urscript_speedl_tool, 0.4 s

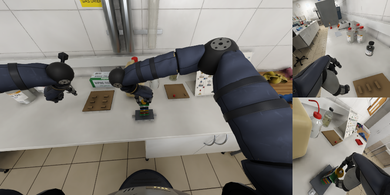R -11 412 355, 0 100 -1, 92 0 39, 23, tips 14 20 124, 15 73 126, 6 43 73, -10 41 61, -21 39 56. L -412 360 355, -8 92 38, 98 0 20, 39, tips 15 -9 124, 15 -84 125, 7 -44 74, -10 -40 66, -21 -39 60. Base. Camera 562, 0 73 68, 100 0 0

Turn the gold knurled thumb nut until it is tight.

speedl(in_tool([0.007, 0.001, 0.000, 0.00, 0.02, -1.16]), a=5) # right
rq_move(194) # right
set_thumb([0.000, 0.000, 0.000]) # right
set_index([0.000, 0.000, 0.000]) # right
set_middle([0.000, 0.000, 0.000]) # right
set_ring([0.000, 0.000, 0.006]) # right
set_little([0.000, 0.000, 0.003]) # right
speedl(in_tool([0.000, 0.000, 0.000, 0.00, 0.00, 0.00]), a=5) # left
rq_move(152) # left
set_thumb([0.000, 0.000, 0.000]) # left
set_index([0.000, 0.000, 0.000]) # left
set_middle([0.000, 0.000, 0.000]) # left
set_ring([0.000, 0.000, 0.000]) # left
set_little([0.000, 0.000, 0.000]) # left
set_base([0.000, 0.000, 0.000])
